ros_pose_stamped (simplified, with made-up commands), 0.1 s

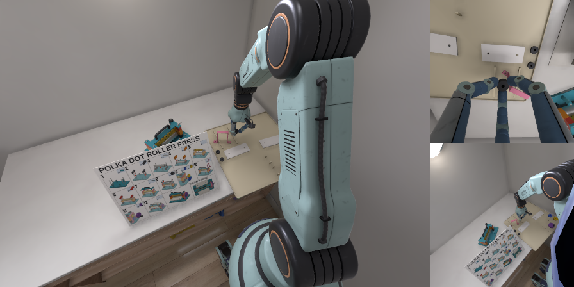R 450 -134 132, -1 2 -100, 48 87 1, 18, tips 0 -16 147, 16 9 148, -14 9 147. Base. Head -26 54. Camera 37 178 732, 52 -25 -81, -44 -90 0
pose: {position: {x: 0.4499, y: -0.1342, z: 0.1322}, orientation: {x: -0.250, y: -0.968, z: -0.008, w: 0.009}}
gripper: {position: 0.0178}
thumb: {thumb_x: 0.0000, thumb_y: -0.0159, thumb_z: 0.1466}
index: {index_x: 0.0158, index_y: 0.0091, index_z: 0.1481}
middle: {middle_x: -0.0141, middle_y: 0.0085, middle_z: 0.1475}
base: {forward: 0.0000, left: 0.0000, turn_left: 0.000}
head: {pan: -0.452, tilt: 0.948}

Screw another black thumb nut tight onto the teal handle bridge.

pose: {position: {x: 0.4725, y: -0.0783, z: 0.1462}, orientation: {x: -0.087, y: -0.996, z: -0.015, w: 0.009}}
gripper: {position: 0.0026}
thumb: {thumb_x: 0.0000, thumb_y: -0.0106, thumb_z: 0.1432}
index: {index_x: 0.0078, index_y: 0.0051, index_z: 0.1441}
middle: {middle_x: -0.0080, middle_y: 0.0050, middle_z: 0.1446}
base: {forward: -0.0001, left: 0.0000, turn_left: 0.000}
